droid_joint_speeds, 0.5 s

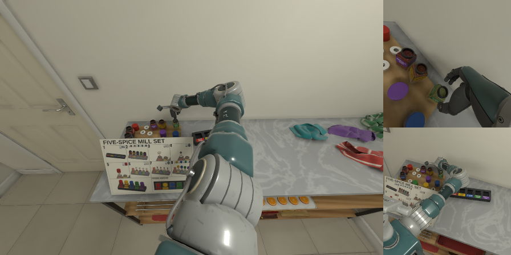R joints 28 87 -56 72 62 -36 57, 428 -686 114, -1 0 -100, 63 -78 -1, 56, tips 15 11 124, 24 82 126, 6 82 125, -10 40 66, -21 39 60. Torso joints 843. Base. Head -70 45. Camera 80 -84 707, 24 -66 -71, -94 -34 0

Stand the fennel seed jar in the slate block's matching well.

[-0.04, -0.13, -0.02, -0.15, -0.11, 0.07, 0.11, 0.41, 0.000, 0.000, 0.000, 0.000, 0.000, 0.000, 0.000, 0.000, 0.000, 0.000, 0.000, 0.000, 0.000, 0.000, 0.000, 0.000, 0.000, 0.000, 0.000, 0.00, 0.00]
